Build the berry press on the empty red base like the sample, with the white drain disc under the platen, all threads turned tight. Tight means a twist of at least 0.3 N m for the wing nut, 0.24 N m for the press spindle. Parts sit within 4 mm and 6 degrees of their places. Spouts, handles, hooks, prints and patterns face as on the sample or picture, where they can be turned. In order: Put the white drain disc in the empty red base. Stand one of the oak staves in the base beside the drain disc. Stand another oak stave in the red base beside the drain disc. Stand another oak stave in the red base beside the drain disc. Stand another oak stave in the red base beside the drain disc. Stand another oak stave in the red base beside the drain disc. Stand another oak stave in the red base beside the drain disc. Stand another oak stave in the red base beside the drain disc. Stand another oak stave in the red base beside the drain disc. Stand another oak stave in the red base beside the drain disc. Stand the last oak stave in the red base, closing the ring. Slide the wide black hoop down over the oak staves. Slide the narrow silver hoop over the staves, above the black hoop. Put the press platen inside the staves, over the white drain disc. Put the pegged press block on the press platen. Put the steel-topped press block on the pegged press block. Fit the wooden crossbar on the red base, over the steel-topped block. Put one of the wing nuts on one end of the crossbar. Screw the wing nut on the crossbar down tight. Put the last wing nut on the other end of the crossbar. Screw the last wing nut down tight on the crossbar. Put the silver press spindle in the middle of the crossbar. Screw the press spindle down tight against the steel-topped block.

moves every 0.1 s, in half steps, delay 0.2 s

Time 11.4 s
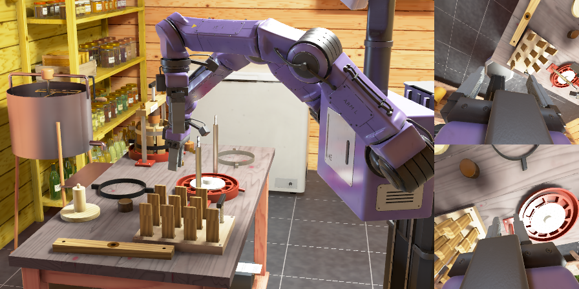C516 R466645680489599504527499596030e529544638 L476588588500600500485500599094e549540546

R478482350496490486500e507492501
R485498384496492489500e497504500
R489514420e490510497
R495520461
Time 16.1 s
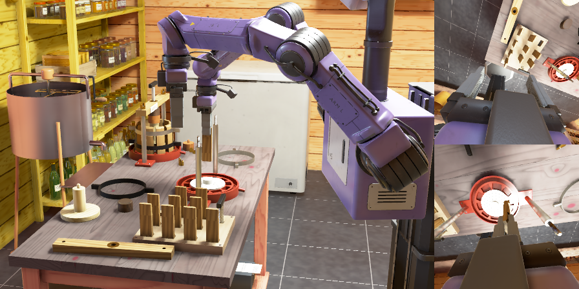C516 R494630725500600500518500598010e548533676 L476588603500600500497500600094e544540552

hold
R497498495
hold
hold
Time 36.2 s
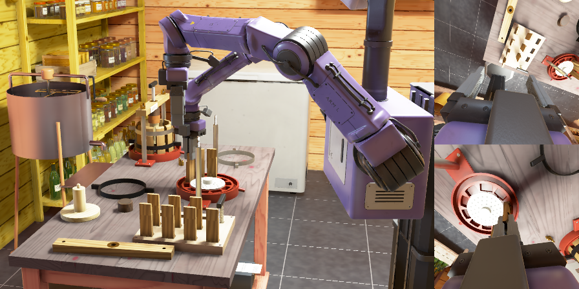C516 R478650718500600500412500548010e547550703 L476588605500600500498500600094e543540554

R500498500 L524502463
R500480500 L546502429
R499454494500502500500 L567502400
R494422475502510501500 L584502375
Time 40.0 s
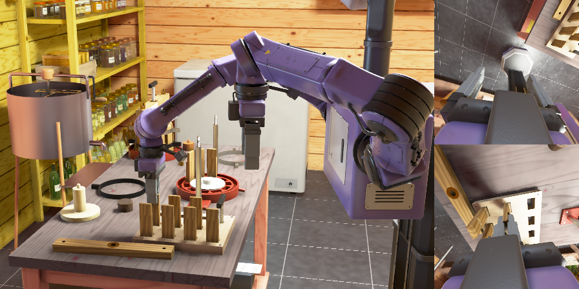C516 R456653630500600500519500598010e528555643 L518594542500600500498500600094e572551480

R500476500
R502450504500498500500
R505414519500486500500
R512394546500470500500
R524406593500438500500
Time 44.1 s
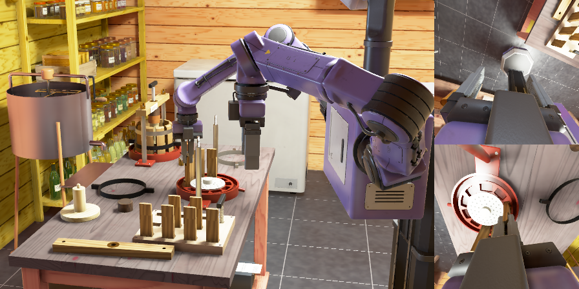C516 R476650708500600501401500488010e549552706 L518594542500600500498500600094e572551480

hold
R500500500
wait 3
R500500500500500500517
hold
hold
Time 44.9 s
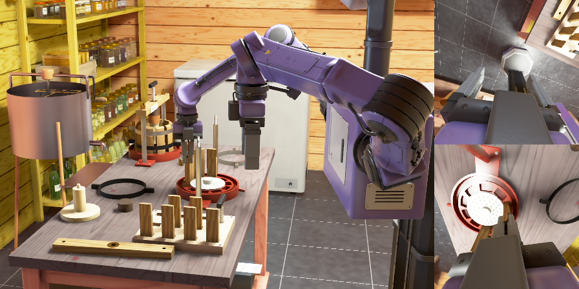C516 R476650708500600501401500488010e549552706 L518594542500600500498500600094e572551480

hold
R500496500
R500480500
R499456494
R498426470500488500500
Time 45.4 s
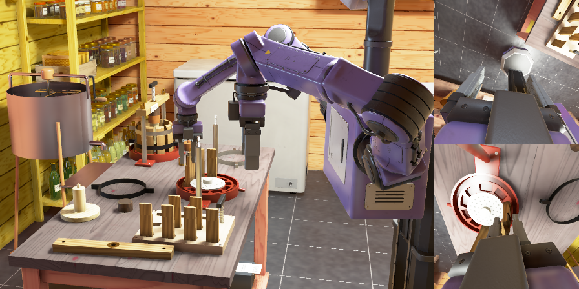C516 R476649708500600501401500488027e549552706 L518594542500600500498500600094e572551480

R497406439500474500500
R495420394500452500500
R492450356501436498503
R490486332501424498500
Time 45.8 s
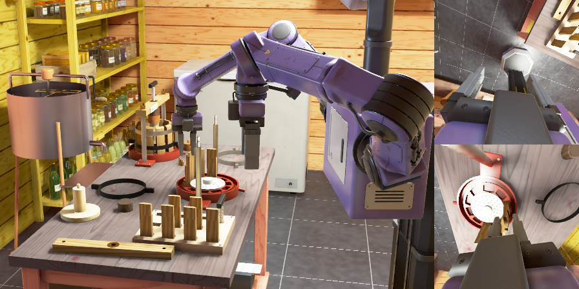C516 R476640705499600500401499483027e552548705 L517594542500600500498500600094e572551480

R488506322501420498500
R490516319498420499500
R490518319498420499500
R492520317497420500500
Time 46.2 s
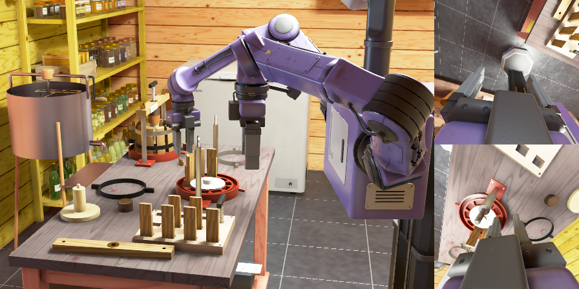C516 R474635677500600502418501443030e546544695 L517594542500600500498500600094e572551480

R490520319497420500500e437524432
R491524325498422499500e436532429
R491528340498428499500
R494536378498446499500
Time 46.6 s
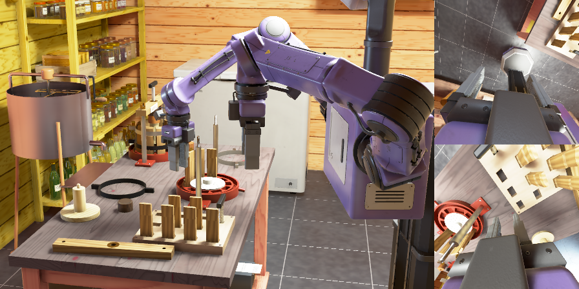C516 R472637651500600501447501416030e539546687 L518594542500600500498500600094e572551480

R496538421497464500500
R497530462
hold
hold
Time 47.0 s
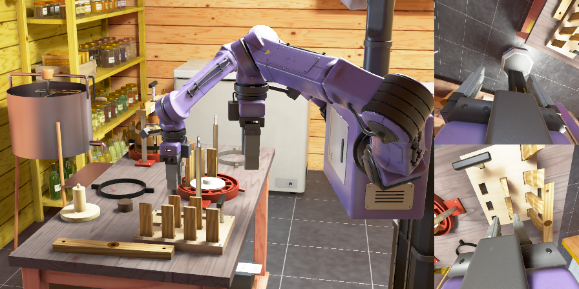C516 R471642629501600501478501402030e530551676 L517594542500600500498500600094e572551480

hold
hold
hold
R500500500
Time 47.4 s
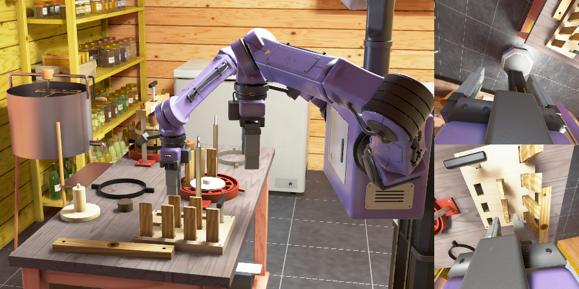C516 R471644627500600500481500402030e529553675 L518594542500600500498500600094e572551480

hold
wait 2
R502518501
R503534502
R506548502500498500500
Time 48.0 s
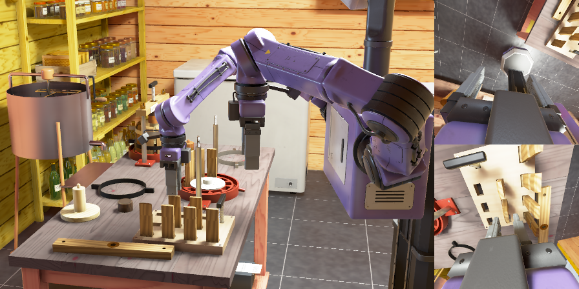C516 R471644627500600500481500402030e529553675 L518594542500600500498500600094e572551480

R504548501
R503534500
R502518501500500500470
hold
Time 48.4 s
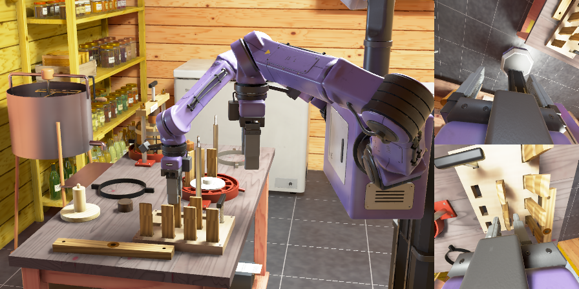C516 R472651627500600500482500402030e528555675 L517594542500600500498500600094e572551480

hold
hold
R500496500
R500480500
R499458502500504500500
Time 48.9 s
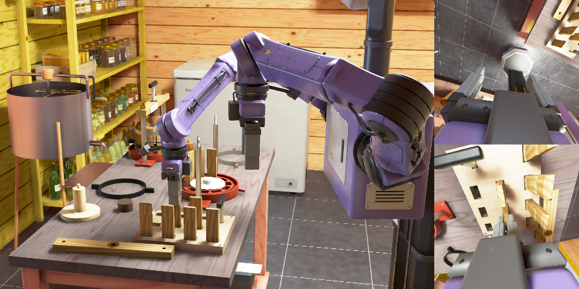C516 R472653627500600500482500402010e527556675 L518594542500600500498500600094e572551480

R497436513500520500500
R494426531500544500500
R489438555500576500500
R486460573500602500500
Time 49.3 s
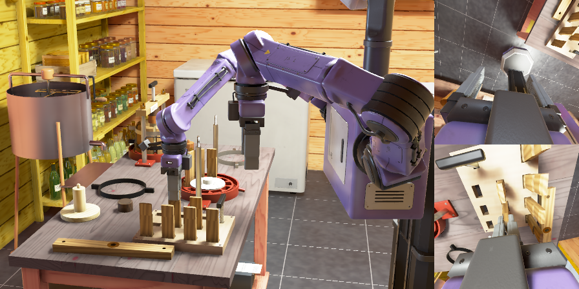C516 R471648628500600500479500402010e529553675 L517594542500600500498500600094e572551480

R483484583501618498500
R481496585501624498500
R481500585501624498500
R484500584502626501500
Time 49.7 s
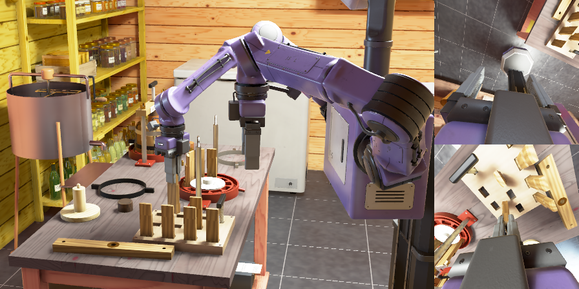C516 R469640640500600500429500430010e534546676 L518594542500600500498500600094e572551480

R489500585502626501500
R493498586502626501500
R499500586500624500500
R503500584500624500500
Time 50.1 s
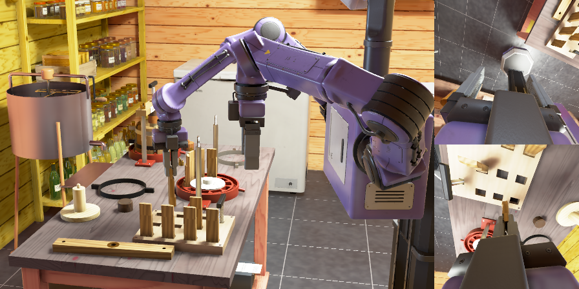C516 R467640652500600500401500485010e536544675 L517594542500600500498500600094e572551480

R509500581500624500500
R514500582500626500500
R519498582500626500500
R527500582501626498500
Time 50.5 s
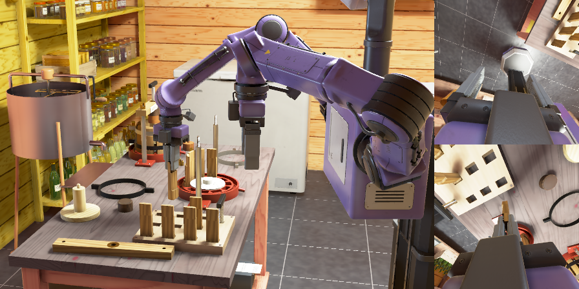C516 R467640665500600500415500553010e538541674 L517594542500600500498500600094e572551480

R531500580501624498500
R535500579501624498500
R538502578500624500500
R538502578500624500500
